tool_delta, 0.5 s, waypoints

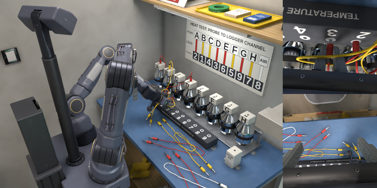R -96 684 1092, 0 100 0, -55 0 83, 110. L 138 948 1358, 62 68 39, -53 0 85, 13. Base. Camera 1030, -3 54 84, 100 5 0

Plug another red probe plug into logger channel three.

R499500500 L515499513501502500487 B500500500
